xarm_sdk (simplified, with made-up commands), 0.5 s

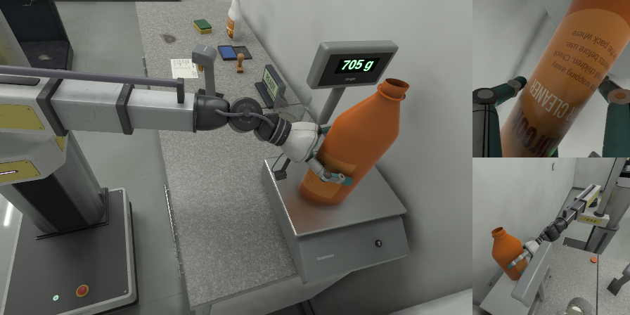R 354 835 233, 51 83 -23, -85 52 -2, 105, tips 0 -52 147, 55 36 147, -54 34 146. Camera 613 447 660, -58 28 -77, 30 95 12
arm.set_servo_cartesian([353.8, 835.2, 232.9, -174.3, 76.8, -115.7])
arm.set_gripper_position(626)
arm.move_thumb(0.0, -51.8, 147.1)
arm.move_index(55.4, 35.7, 146.7)
arm.move_middle(-53.6, 33.6, 146.3)

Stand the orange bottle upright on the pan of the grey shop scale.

arm.set_servo_cartesian([328.1, 792.2, 232.7, -174.2, 76.8, -115.7])
arm.set_gripper_position(850)
arm.move_thumb(0.0, -75.5, 146.7)
arm.move_index(71.2, 40.9, 146.8)
arm.move_middle(-70.8, 41.0, 146.6)
